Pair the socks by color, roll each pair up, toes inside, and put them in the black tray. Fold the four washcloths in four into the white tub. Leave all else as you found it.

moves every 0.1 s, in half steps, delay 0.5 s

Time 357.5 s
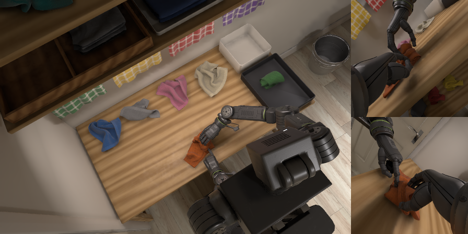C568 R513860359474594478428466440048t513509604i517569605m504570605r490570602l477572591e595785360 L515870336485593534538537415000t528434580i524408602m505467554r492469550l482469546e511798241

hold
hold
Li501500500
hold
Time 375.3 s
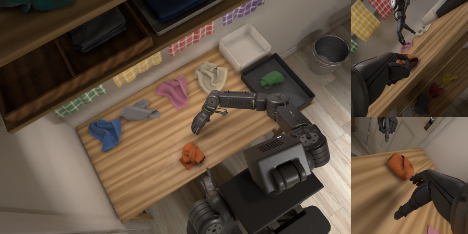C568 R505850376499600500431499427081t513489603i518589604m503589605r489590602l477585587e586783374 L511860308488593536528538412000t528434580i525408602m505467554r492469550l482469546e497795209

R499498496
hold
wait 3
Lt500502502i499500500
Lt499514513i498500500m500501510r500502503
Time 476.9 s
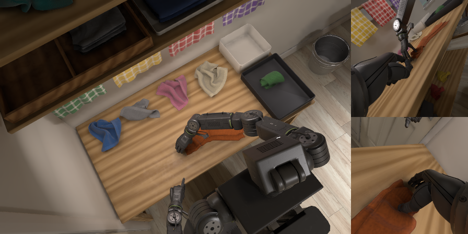C568 R482868353500600500430500429059t513504604i518575606m503575605r489576602l477577591e560789357 L477854295502593536495536407000t528435579i524411604m505466554r492468549l481468546e481779198

R572452517495520507500t500501500i500501500m500499500r500501500l500501500
R576460520495520507500t500498500i500498500m500500499r500502500
R580466520495520505500m500501500
R582472520497522506500
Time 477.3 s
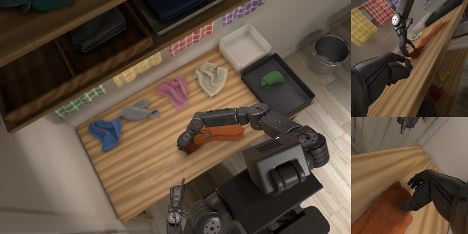C568 R485861354498600500426498433049t513509604i517571606m503570605r489570602l477572592e567788364 L477854295502593536495536407000t528435579i524411604m505466554r492468549l481468546e481779198

R584476521497522506500
R584478521497520506500
R584482521495520505500
R584484523497520506500e591474497
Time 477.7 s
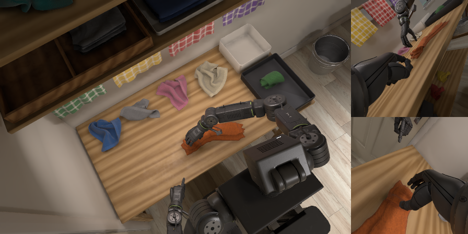C568 R497852357493600498418493443047t513511604i517571606m503569605r489570602l477572592e585785372 L477854295502593536495536407000t528435579i524411604m505466554r492468549l481468546e481779198

R584488521497520506500e589470495
R584488523497520508500
R586492521497520508500
R586494521497520506500
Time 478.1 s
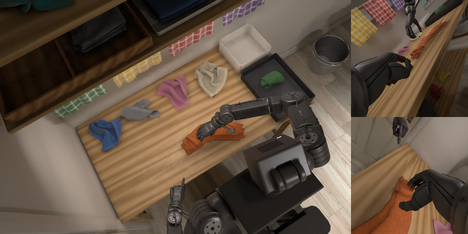C568 R509849361490599498412490453048t513509604i517570606m503570605r489570602l477572592e603783375 L477854295502593536495536407000t528435579i524411604m505466554r492468549l481468546e481779198

R586496521497520506500
R584498521497520506500
R584502519497520506500
R584506519497520506500
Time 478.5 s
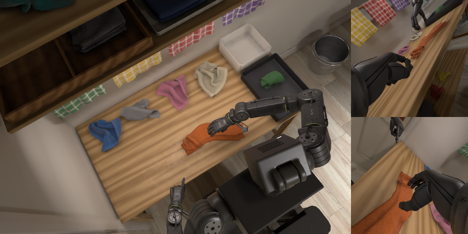C568 R525846366485599498407485466048t513509604i517570606m503570605r489570602l477572592e619778374 L477854295502593536495536407000t528435579i524411604m505466554r492468549l481468546e481779198

R584510519497520506500
R584514519497520506500
R579520516497520506500
R571526513497518506500
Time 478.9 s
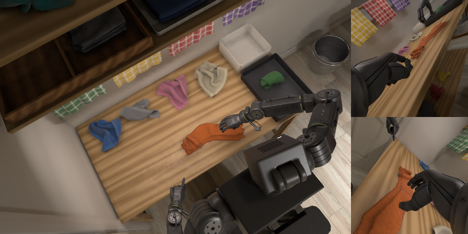C568 R540845370481598498404481478048t513509604i517570606m503570605r489570602l477572592e633772371 L477854295502593536495536407000t528435579i524411604m505466554r492468549l481468546e481779198

R557528509499516506500
R544528505500512504500
R526522501500510502500
R512514499
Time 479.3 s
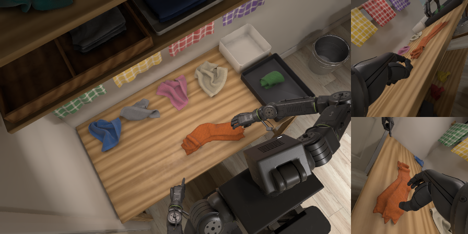C568 R554847374477597499403477490048t513509604i517570606m503570605r489570602l477572592e644767366 L477854295502593536495536407000t528435579i524411604m505466554r492468549l481468546e481779198

hold
hold
hold
hold
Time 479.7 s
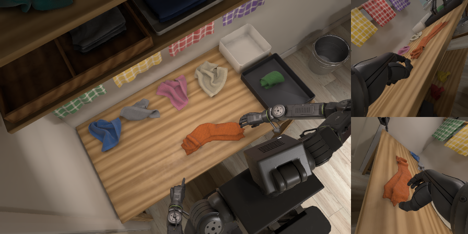C568 R564852375474597500403474499048t513509604i517570606m503570605r489570602l477572592e650768358 L477854295502593536495536407000t528435579i524411604m505466554r492468549l481468546e481779198

hold
R500498500
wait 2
R494504499t500503500i500496500m500496500r500496500l500496500 L506500503
R490512499500500498500t500505500i500499500m500498500 L513500506
R484520496501500494500t500502500i500499500m500498500r500498500l500500499 L521500513
